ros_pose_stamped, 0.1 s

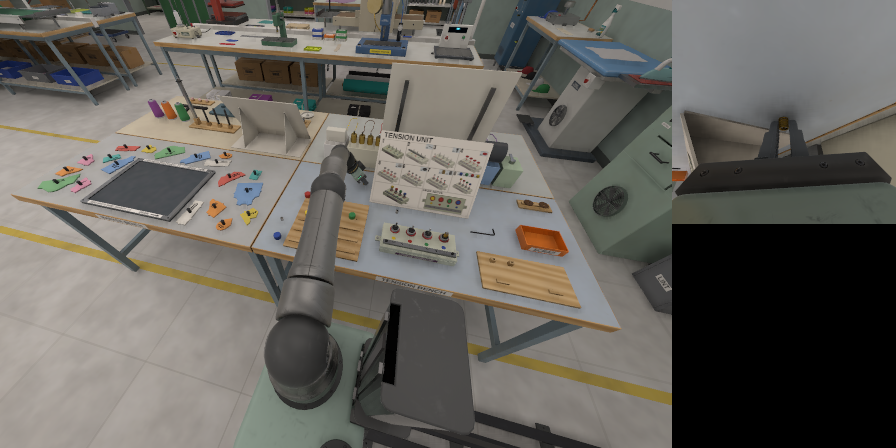R 34 -800 20, -47 -36 -81, 61 -79 0, 14. Base. Camera -48 75 736, 16 -62 -77, -97 -25 0
pose: {position: {x: 0.0341, y: -0.7998, z: 0.0200}, orientation: {x: 0.899, y: 0.310, z: -0.293, w: 0.098}}
gripper: {position: 0.0138}
base: {forward: 0.0000, left: 0.0000, turn_left: 0.000}

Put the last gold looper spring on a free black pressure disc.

pose: {position: {x: 0.0392, y: -0.7914, z: 0.0476}, orientation: {x: 0.907, y: 0.291, z: -0.289, w: 0.094}}
gripper: {position: 0.0079}
